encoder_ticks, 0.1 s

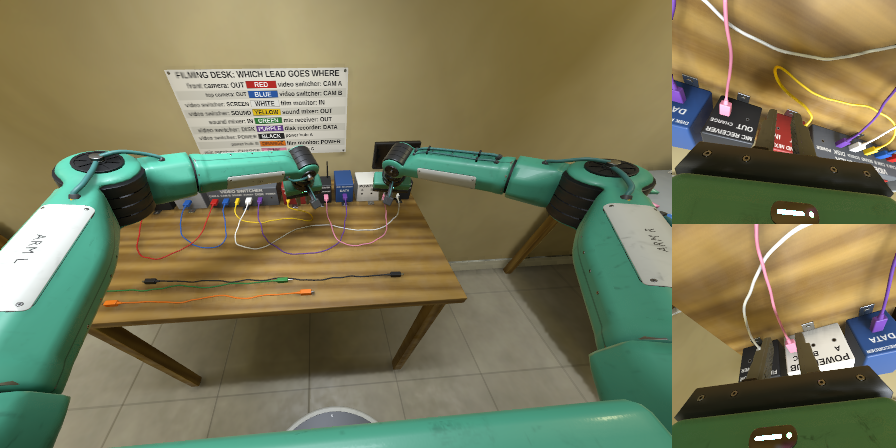R joints 93 34 -103 81 71 -66 63, 774 -231 80, 43 -7 -90, 18 98 0, 30. L joints 95 15 -107 73 -106 69 -102, 768 64 82, 42 10 -90, -24 97 0, 20. Torso joints 583. Base. Head -4 43. Camera 139 -7 559, 73 -5 -69, -7 -100 0
3110,2439,873,2964,2861,1300,2762,30,3134,2218,832,2882,842,2836,886,20,583,0,0,2048,2002,2537

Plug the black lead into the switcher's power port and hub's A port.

3116,2453,870,3032,2835,1248,2890,30,3149,2290,819,2975,828,2874,993,20,583,0,0,2048,2002,2537
